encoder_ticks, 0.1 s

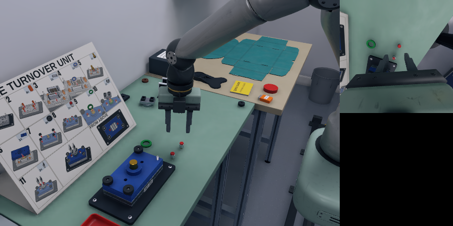R joints -61 37 -54 113 39 50 50, 478 155 946, 0 1 -100, -90 -44 -1, 44. Torso joints 536. Base. Camera 157 808 1467, 39 -74 -54, -88 -48 1
1352,2464,1438,3337,2495,2616,2615,44,536,0,0,2048

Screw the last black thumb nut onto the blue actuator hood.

1426,2415,1474,3397,2453,2563,2411,44,536,0,0,2048
